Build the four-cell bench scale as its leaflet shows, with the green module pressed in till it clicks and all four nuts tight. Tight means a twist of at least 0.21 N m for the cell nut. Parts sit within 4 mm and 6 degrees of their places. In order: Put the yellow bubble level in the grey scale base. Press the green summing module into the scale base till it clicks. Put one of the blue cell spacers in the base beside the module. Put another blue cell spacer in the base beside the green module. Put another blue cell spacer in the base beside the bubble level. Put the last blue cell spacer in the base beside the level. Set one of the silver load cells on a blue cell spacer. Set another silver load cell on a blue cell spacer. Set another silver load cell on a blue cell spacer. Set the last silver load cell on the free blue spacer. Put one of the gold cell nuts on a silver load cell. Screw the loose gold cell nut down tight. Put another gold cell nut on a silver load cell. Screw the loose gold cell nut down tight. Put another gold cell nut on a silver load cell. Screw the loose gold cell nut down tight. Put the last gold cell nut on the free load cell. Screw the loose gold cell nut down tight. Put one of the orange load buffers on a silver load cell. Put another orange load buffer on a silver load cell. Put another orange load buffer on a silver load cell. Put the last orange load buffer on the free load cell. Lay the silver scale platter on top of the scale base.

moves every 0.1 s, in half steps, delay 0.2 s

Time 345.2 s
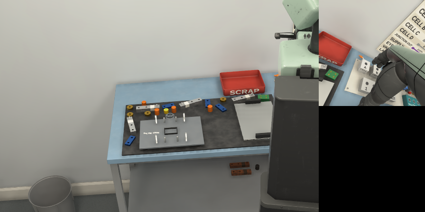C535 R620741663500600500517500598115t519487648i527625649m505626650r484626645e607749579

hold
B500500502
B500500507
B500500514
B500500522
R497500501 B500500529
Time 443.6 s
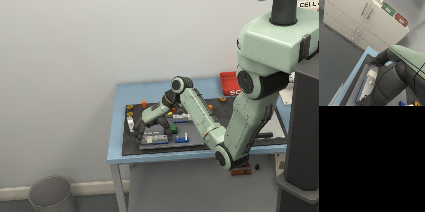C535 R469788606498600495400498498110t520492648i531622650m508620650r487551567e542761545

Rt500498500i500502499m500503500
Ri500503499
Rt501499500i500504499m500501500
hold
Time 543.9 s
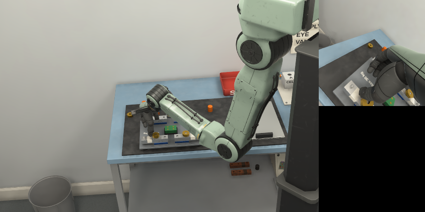C535 R466782618500600499470501595040t527526649i531586650m509585650r486548580e541738532

R520504454t494494501
R496504452t498490501
R477504460t501489502
R462502482t506491502
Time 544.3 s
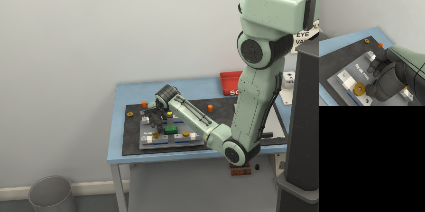C535 R473782614500600500470500595031t515536647i531586650m509585650r486548580e547740527

R458500504t508497501
R465500523t508502500
R480500537t505505500
R503498546t502508499
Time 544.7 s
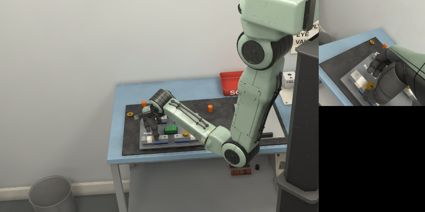C535 R467783609500600500469500595047t517520649i531586650m509585650r486548580e545739528

R524500542t499507499
R542502518t496506499
R551500491t493502500
R538502467t495498500
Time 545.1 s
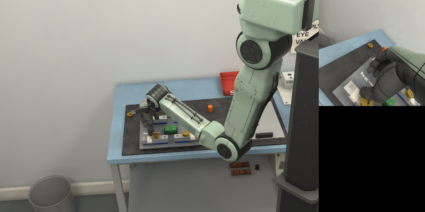C535 R466783618500600499470501595039t526527649i531586650m509585650r486548580e541738533

R518504453t495494501
R496504452t498490502
R478504458t502488502
R463502480t507491502
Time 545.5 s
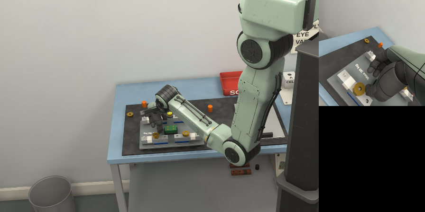C535 R473782614500600500470500595031t516536647i531586650m509585650r486548580e548740527

R456502504t508496501
R464500525t506501500
R479500539t504504500
R504500544t501505499
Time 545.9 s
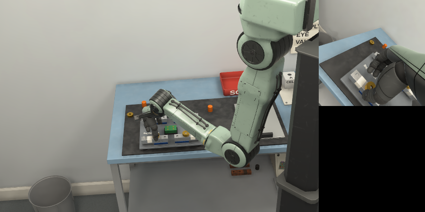C535 R467783609500600500469500595046t518520649i531586650m509585650r486548580e545739528

R525498541t498505499
R542500518t495505499
R550500488t493502500
R539502465t495499500
